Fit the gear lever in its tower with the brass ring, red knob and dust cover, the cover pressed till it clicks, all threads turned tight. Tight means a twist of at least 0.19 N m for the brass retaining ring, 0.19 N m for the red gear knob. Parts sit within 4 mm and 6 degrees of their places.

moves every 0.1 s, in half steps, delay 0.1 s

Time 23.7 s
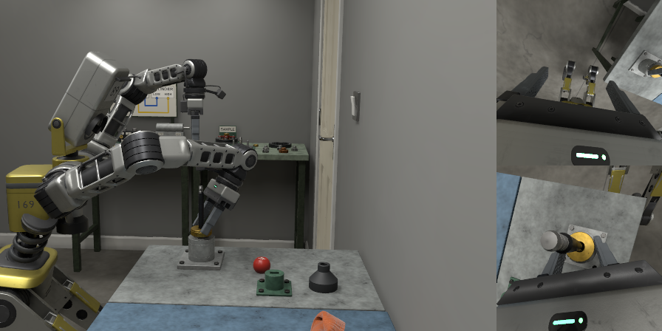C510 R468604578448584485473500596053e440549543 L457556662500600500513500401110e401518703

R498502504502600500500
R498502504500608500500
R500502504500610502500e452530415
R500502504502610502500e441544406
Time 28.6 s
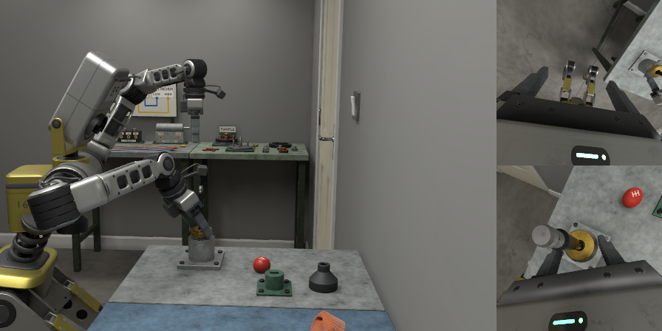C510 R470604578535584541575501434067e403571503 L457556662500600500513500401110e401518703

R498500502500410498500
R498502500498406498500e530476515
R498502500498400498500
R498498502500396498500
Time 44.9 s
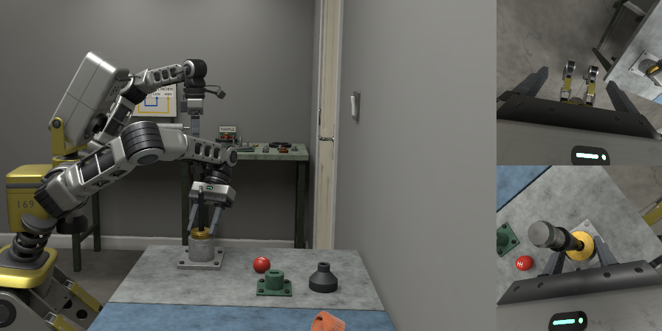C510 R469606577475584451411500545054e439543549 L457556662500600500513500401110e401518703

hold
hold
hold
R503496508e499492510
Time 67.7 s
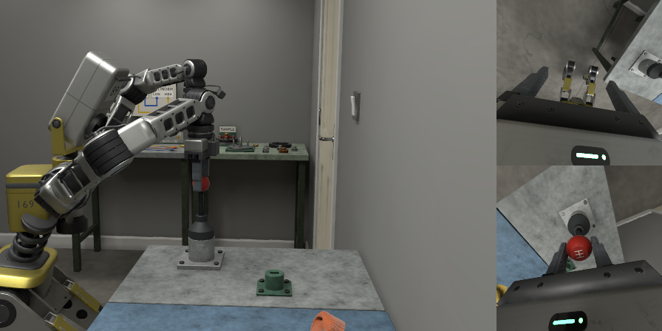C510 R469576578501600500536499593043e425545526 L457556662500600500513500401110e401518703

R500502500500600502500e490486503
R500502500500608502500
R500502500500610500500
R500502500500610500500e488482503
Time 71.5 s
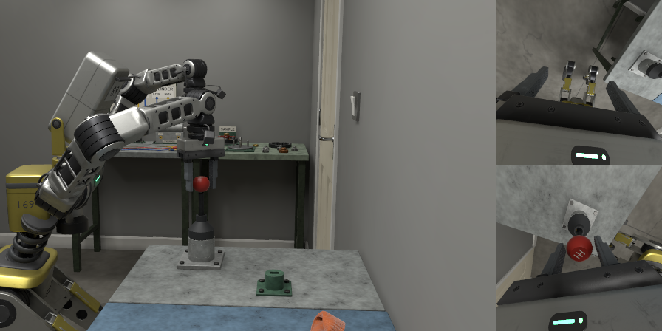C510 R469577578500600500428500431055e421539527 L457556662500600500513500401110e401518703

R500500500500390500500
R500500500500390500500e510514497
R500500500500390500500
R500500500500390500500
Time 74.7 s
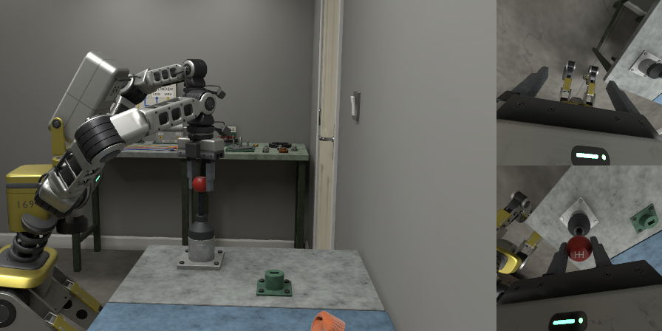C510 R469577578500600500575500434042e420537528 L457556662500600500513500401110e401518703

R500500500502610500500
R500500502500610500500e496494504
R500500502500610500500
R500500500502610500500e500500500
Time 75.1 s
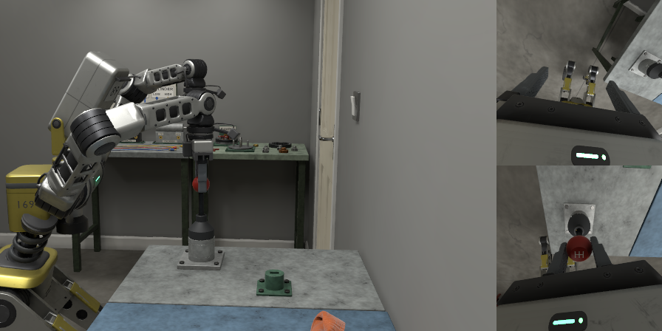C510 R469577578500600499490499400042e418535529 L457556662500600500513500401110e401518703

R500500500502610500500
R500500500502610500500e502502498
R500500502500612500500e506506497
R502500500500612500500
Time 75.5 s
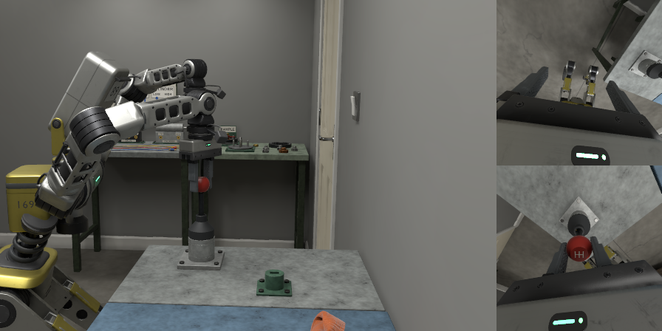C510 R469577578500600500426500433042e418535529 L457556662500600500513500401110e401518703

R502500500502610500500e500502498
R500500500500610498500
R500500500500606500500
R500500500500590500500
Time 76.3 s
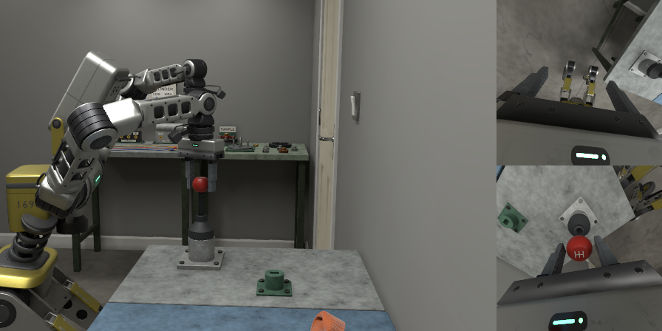C510 R469577578500600500415500552055e416532530 L457556662500600500513500401110e401518703

hold
hold
hold
R500500500500472500500
R500500500500442500500
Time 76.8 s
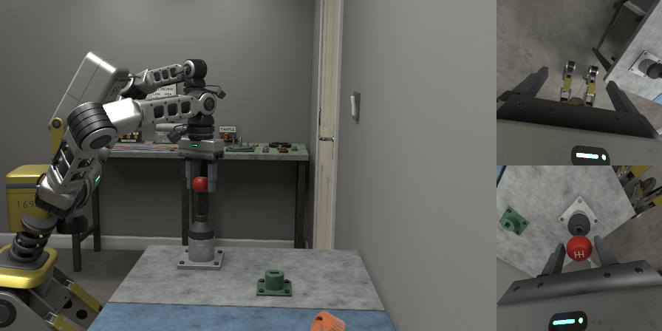C510 R469577578500600500411500546055e416533530 L457556662500600500513500401110e401518703

R500500500500418500500
R500500500500400498500
R500500500500392500500
R500500500500390500500
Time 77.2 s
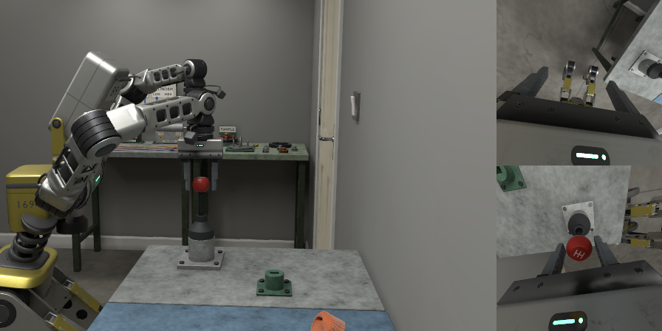C510 R469577578500600500403500476055e420537528 L457556662500600500513500401110e401518703

R502500500500390500500e509516495
R500502500500390500500
R500500500500390498500
R500500500500390500500
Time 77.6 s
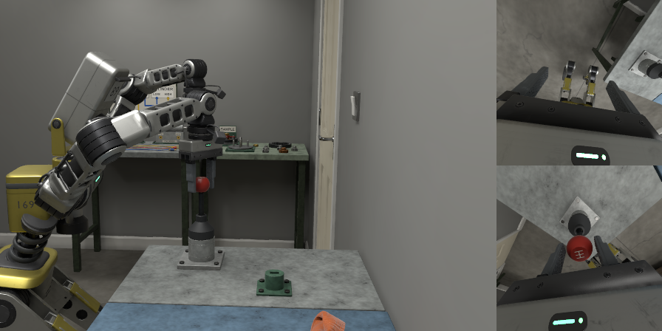C510 R469577578500600500463500407055e422541527 L457556662500600500513500401110e401518703

R500500500500390500500e510512497
R500500500500390500500
R500500500500390500500
R500502500500390500500
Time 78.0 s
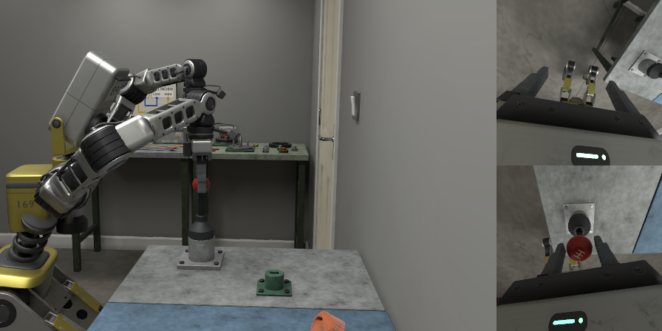C510 R470577578500600500535500406055e425545526 L457556662500600500513500401110e401518703

R500500500500392500500e506512499
R500500500500392500500
R500500500500390500500e500500500
R500500500500390500500
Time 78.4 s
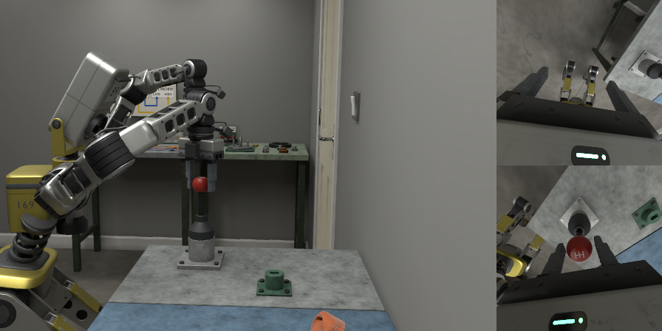C510 R470577578500600500593500463055e426547526 L457556662500600500513500401110e401518703

R498498500500390500500e502502500
R500500500500390500500e496496498
R500500500502390500500
R500500500500390500500e500500500
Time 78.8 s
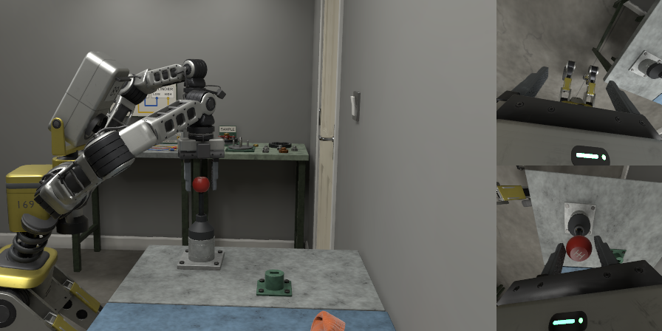C510 R469577578500600500589500545055e426547526 L457556662500600500513500401110e401518703

R502502500500390500500e496494500
R500500502500392500500
R500500500500408500500
R500500500500430500460e496494500
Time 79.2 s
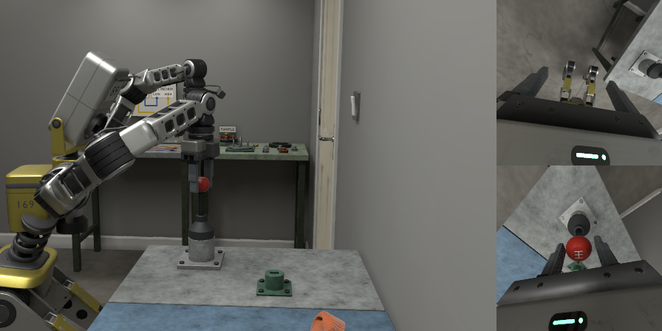C510 R470577578500600500531500595055e427548526 L457556662500600500513500401110e401518703

R500500500500460500460
R498498500500488500460
R500500500500522500490
R500500500500554500490
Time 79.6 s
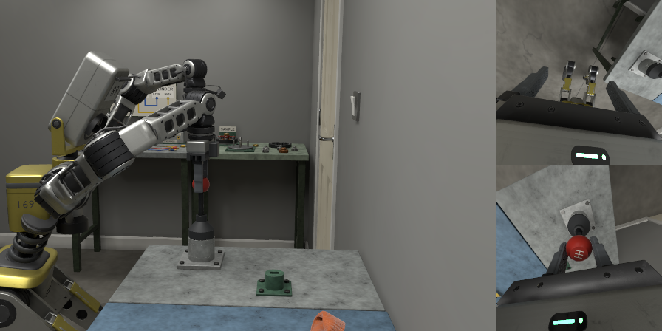C510 R470577578500600500527500596043e426546526 L457556662500600500513500401110e401518703

R500500500500582500490e490484503
R500500500500602500500
R500500500500608500500
R500500500500610500500e488482503
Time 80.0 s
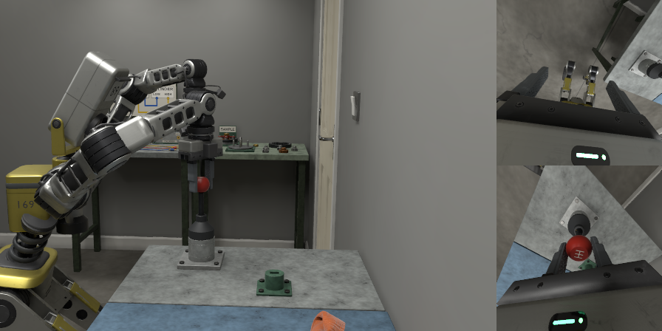C510 R470577578500600500586500551043e424544526 L457556662500600500513500401110e401518703

R500500502500610500500
R500500502500610500500
R500500500500610500500e489482505
R500500500500610500500
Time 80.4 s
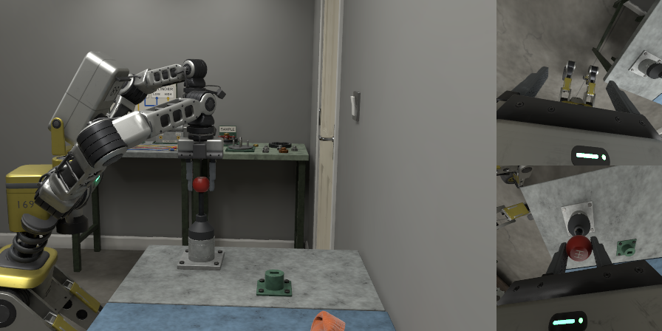C510 R470577578500600500598500480043e421539527 L457556662500600500513500401110e401518703

R500500500500610500500
R500500500500610500500e485480508
R500500500500610500500
R500500500500610500500e494492503
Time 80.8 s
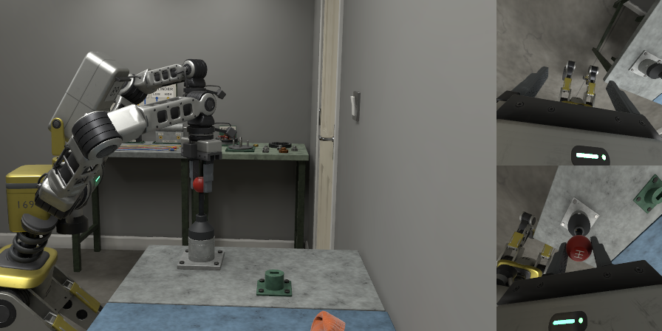C510 R469577578500600500550500414043e418535529 L457556662500600500513500401110e401518703

R500500500502610500500
R500500500502610500500e500502498
R500500502500610500500
R500500502500610500500e502502500
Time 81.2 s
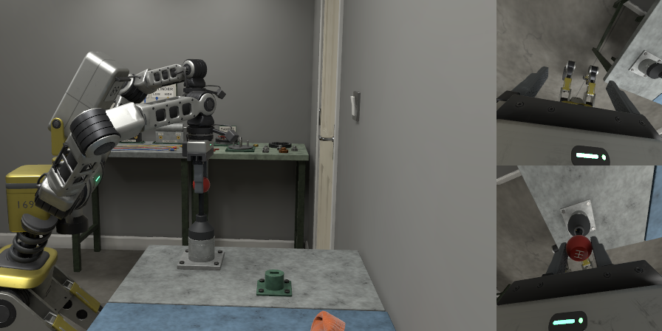C510 R469577578500600499460499409043e418535529 L457556662500600500513500401110e401518703

R500500500502610500500
R500500500502610500500e500502498
R500500502500610500500e504504498
R502500500500610500500e502502498
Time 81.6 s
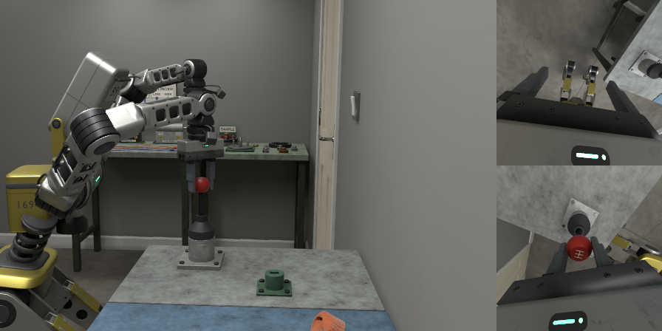C510 R469577578500600500409500459043e418535529 L457556662500600500513500401110e401518703

R500500500500612500500
R500500500500608500500
R500500500500590500500
R500500500500570500512
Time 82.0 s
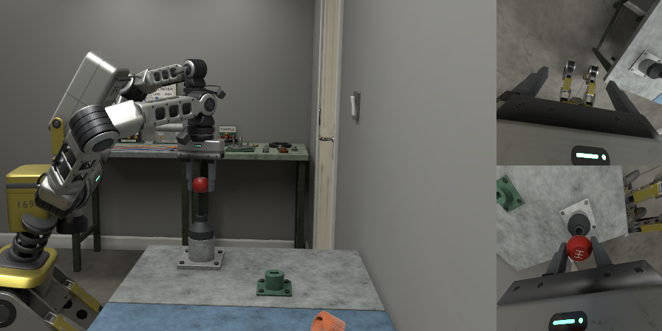C510 R469578578500600500409500541048e417533530 L457556662500600500513500401110e401518703

R500500500500542500500
R500500500500518500500
hold
hold
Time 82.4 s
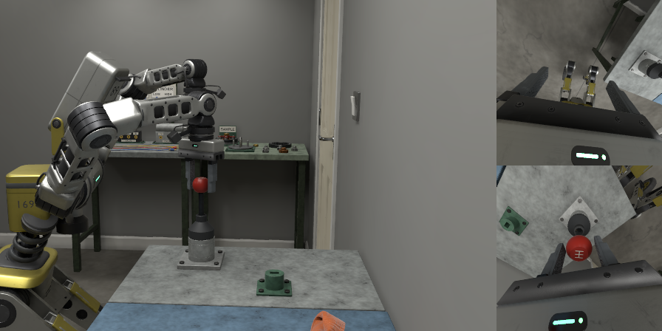C510 R470578578500600500416500554055e416532531 L457556662500600500513500401110e401518703

R500500500500472500500
R500500500500442500500
R500500498500418500500
R500500500500400500500e509516491
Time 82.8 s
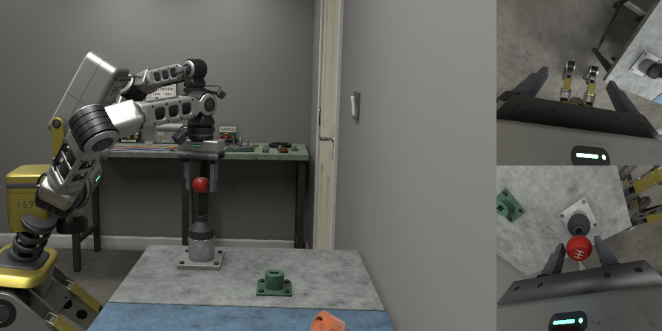C510 R470577578500600500402500517055e418534529 L457556662500600500513500401110e401518703

R500500500500392500500
R500500500500390500500
R500500500500390500500
R500500500500390500500e509516495
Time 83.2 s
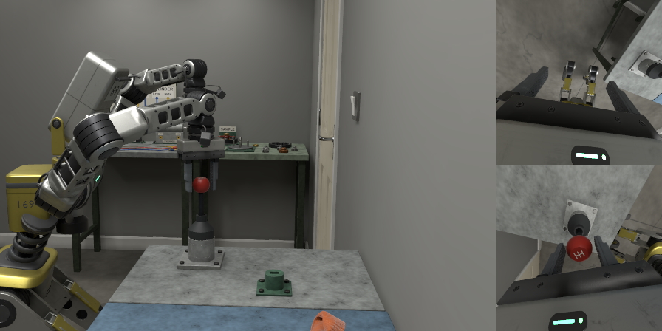C510 R470577578500600500421500439055e421539528 L457556662500600500513500401110e401518703

R500500500500390500500
R500500500500392500500
R500500500500392500500e509514495
R500500500502390500500
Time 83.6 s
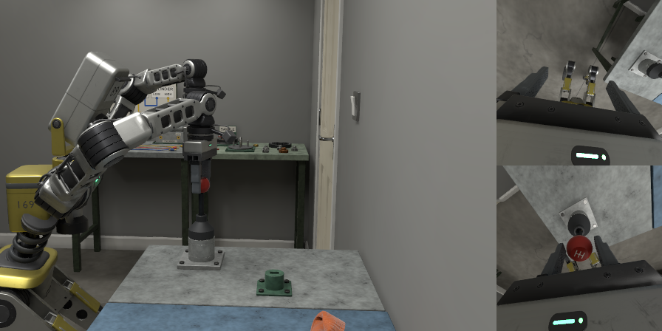C510 R470577578500600500492500400055e423542527 L457556662500600500513500401110e401518703

R500500500500390500500
R500502500500390500500
R500500500500390500500e506512499
R500500500500390500500
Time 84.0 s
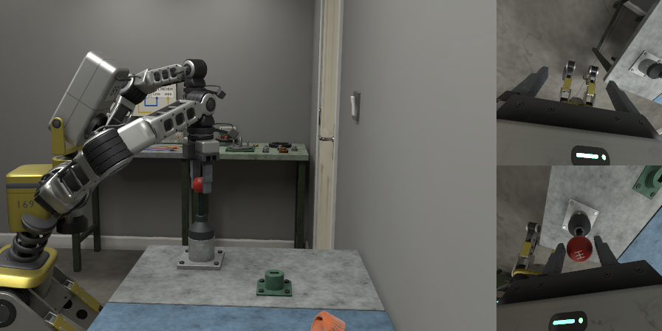C510 R469578578500600500569500428055e425546526 L457556662500600500513500401110e401518703

R500500500500390500500
R500500500500392500500e502502498
R500500500500392500500e496494498
R500498500500390500500
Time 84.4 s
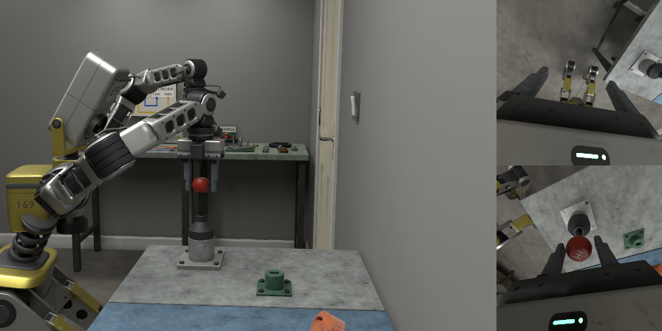C510 R469577578500600500600500503055e426547526 L457556662500600500513500401110e401518703

R500500500500390500500e500500500
R500502500500390500500
R500500500500390500500e500502500
R500500500500394500500e496494500
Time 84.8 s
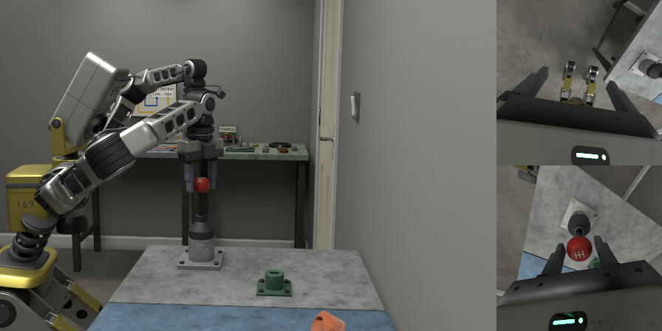C510 R469578578500600500564500577055e426548526 L457556662500600500513500401110e401518703

R500498502500410500500
R500500500500430500460
R502502500500458500460
R500500500500488500460
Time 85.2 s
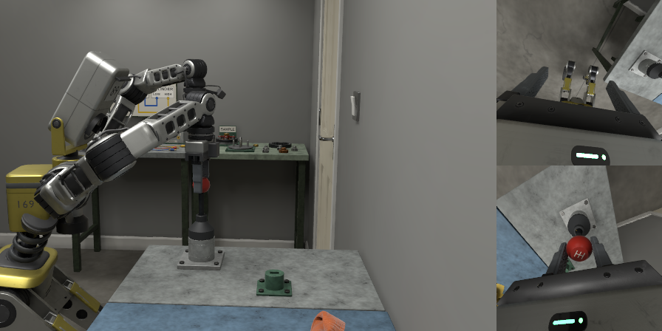C510 R470577578500600500516500599042e427548526 L457556662500600500513500401110e401518703

R500500500500522500490e494492501
R500500500500554500490
R500500500500582500490
R500500500500600500500e490486501
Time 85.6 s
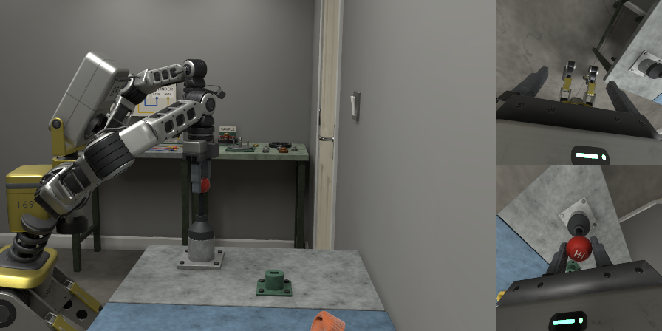C510 R470577578500600500551500586042e426547526 L457556662500600500513500401110e401518703

R500500500500608500500
R500500500500610500500
R500500500500610500500e488482503
R500500500500608500500
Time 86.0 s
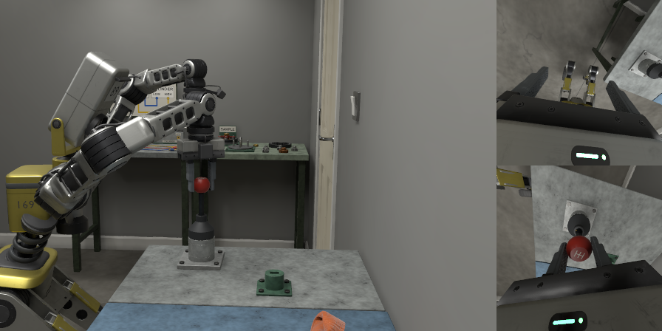C510 R470577578500600500598500521042e423543526 L457556662500600500513500401110e401518703

R500500500500608500500
R500500500502610500500e488482503
R500500500502610500500
R500500500500608500500
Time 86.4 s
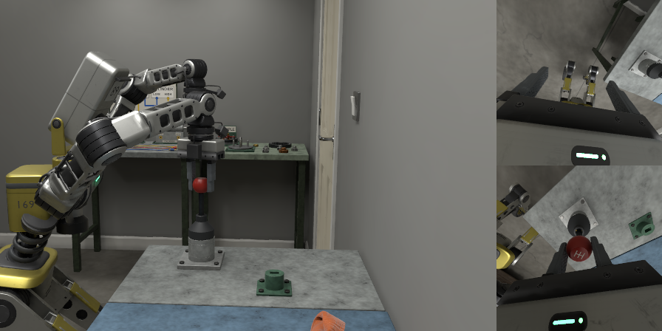C510 R470578578501600500581500441042e421539527 L457556662500600500513500401110e401518703

R500500500500608502500e487480510
R500500500500610502500
R498500500500610500500
R498500502500610500500e496494500
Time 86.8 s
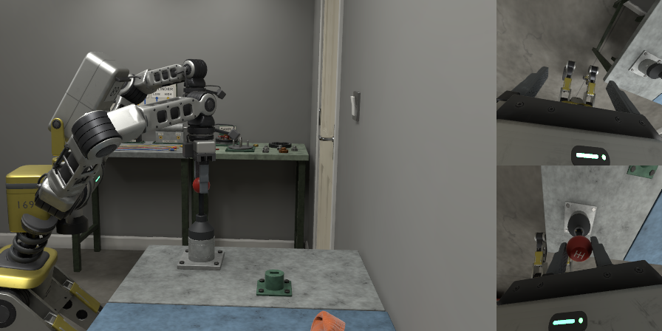C510 R470578578500600500511500401042e418535529 L457556662500600500513500401110e401519703

R500500500502610500500
R500500500502608500500e500502498
R500500502500608500500
R502500502502610500500e502502500
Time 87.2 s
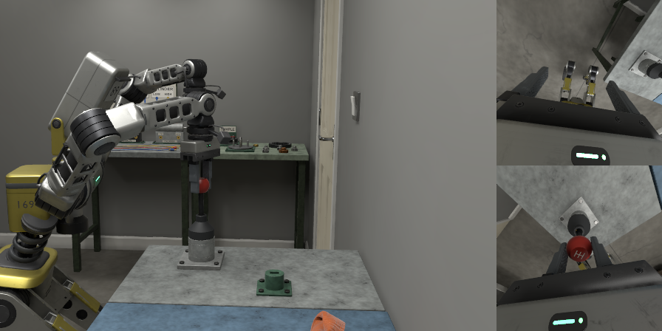C510 R469578578500600499427499432042e418535529 L457556662500600500513500401110e401518703

R500500500502610500500
R500500500500608500500e500502498
R500500502500606500500
R500500500500602500500
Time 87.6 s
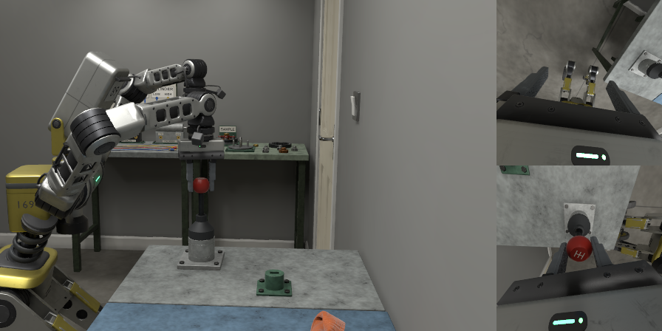C510 R469578578500600500400500497042e418535529 L457556662500600500513500401110e401518703

R500500500500588500500
R500500500500570500500
R500500500500550500490
R500500500500532500490
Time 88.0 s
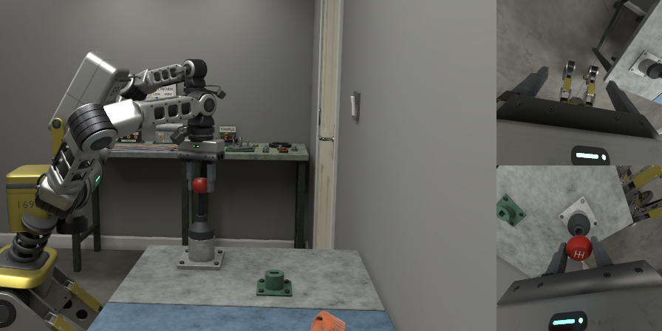C510 R469578578500600500413500549043e416532530 L457556662500600500513500401110e401518703

R500500500500516500490
hold
hold
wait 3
R500500500500502500524
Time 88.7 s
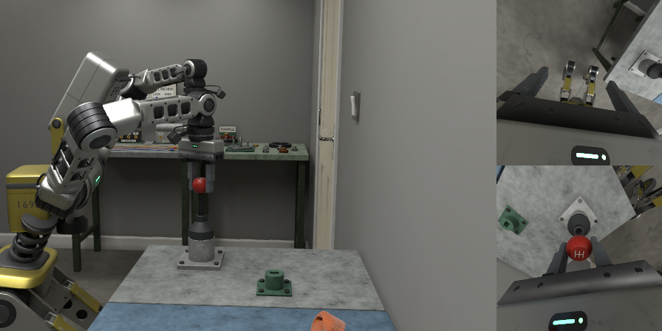C510 R469578578500600500415500552042e416532530 L457556662500600500513500401110e401518703

hold
hold
hold
R500488500
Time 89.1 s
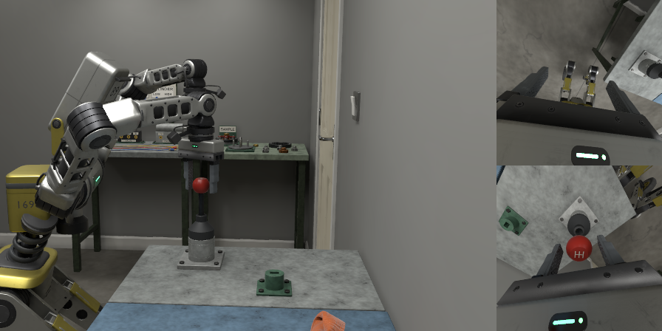C510 R469577578500600500415500553066e416532530 L457556662500600500513500401110e401518703

R500468500
R488450483
R469440455
R451450427
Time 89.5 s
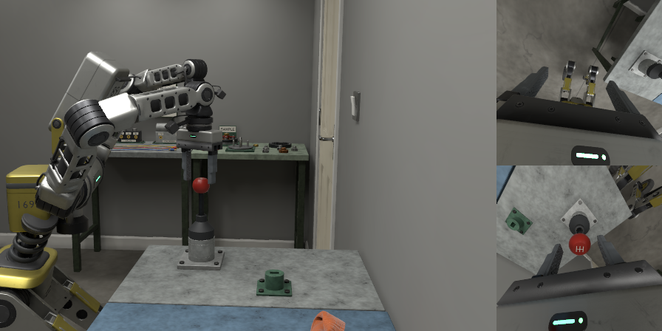C510 R466568573500600500415500553066e412531529 L457556662500600500513500401110e401518703

R441472410e458544431
R446490418e468554435
R461498442e479542456
R478500468e489526477
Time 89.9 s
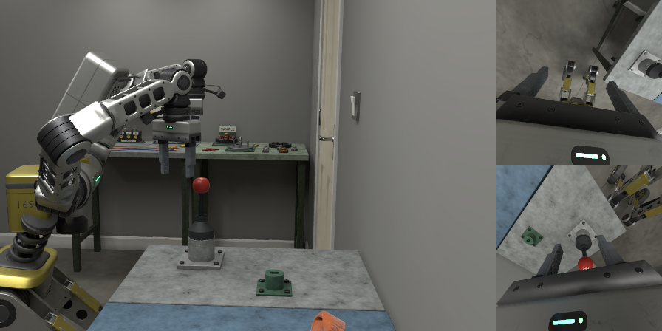C510 R455564557500600501415500553066e404540516 L457556662500600500513500401110e401518703

R492500487e497512490
hold
hold
R500502500
hold
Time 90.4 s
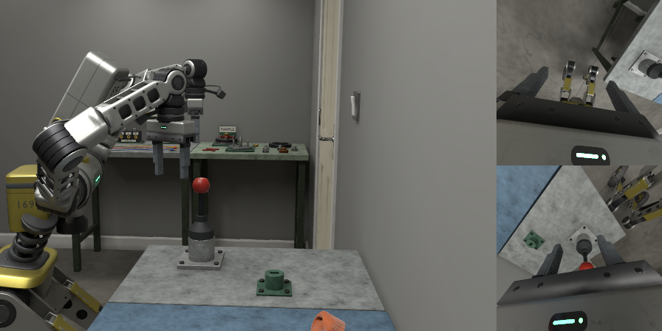C510 R454564555500600501415500553066e404542515 L457556662500600500513500401110e401518703

hold
hold
hold
hold
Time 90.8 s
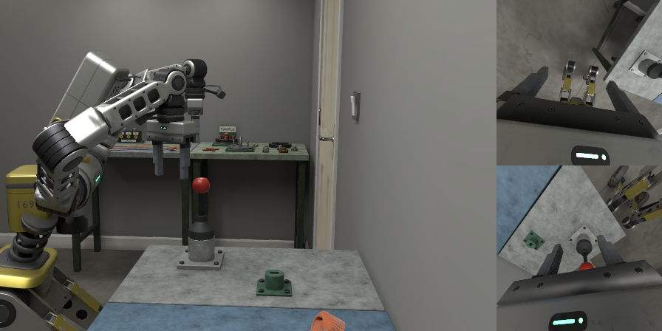C510 R454564555500600500415500553066e404542515 L457556662500600500513500401110e401518703

hold
hold
hold
hold
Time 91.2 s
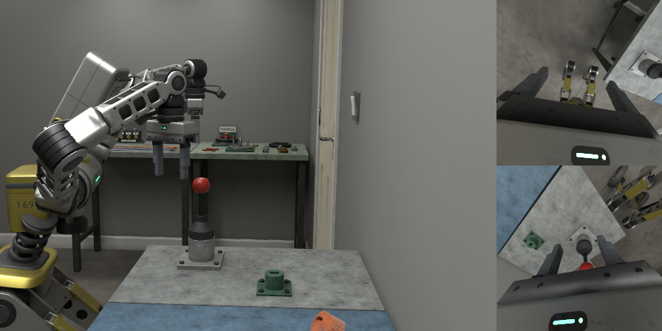C510 R454564555500600500415500553066e404542515 L457556662500600500513500401110e401518703

done
